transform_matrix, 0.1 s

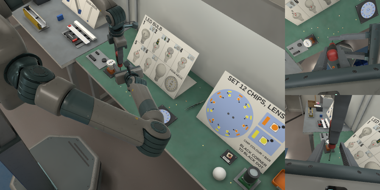R 521 -112 230, 32 86 -40, 94 -34 1, 52. L 522 -106 268, 1 1 -100, -34 -94 -1, 29. Base. Camera -62 -924 1277, 41 45 -79, 74 -67 0
right matrix: 0.129 0.939 0.318 0.521 0.376 -0.343 0.861 -0.112 0.917 0.008 -0.398 0.230; gripper: 0.052
left matrix: 0.941 -0.338 0.006 0.522 -0.338 -0.941 0.005 -0.106 0.004 -0.007 -1.000 0.268; gripper: 0.029
base: 0.000 0.000 0.000

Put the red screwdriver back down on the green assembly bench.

right matrix: 0.129 0.939 0.318 0.521 0.376 -0.343 0.861 -0.113 0.918 0.008 -0.397 0.229; gripper: 0.012
left matrix: 0.941 -0.338 0.006 0.521 -0.338 -0.941 0.006 -0.106 0.004 -0.007 -1.000 0.268; gripper: 0.000
